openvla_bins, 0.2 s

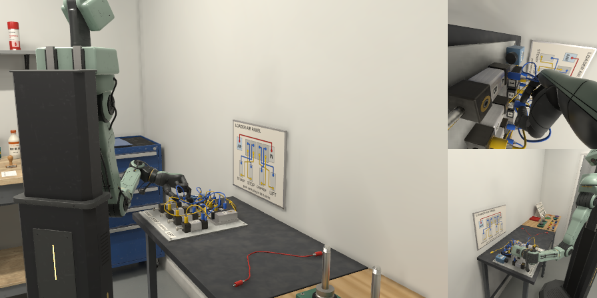R -170 220 1906, 58 61 -54, 78 -22 59, 1, tips 21 40 129, 26 67 132, 8 54 76, -14 52 67. Base. Camera 651, 0 -98 -19

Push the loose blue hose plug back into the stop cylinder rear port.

130 132 126 127 128 127 0 128 131 126 128 126 126 128 128 128 128 128 128 128 128 128
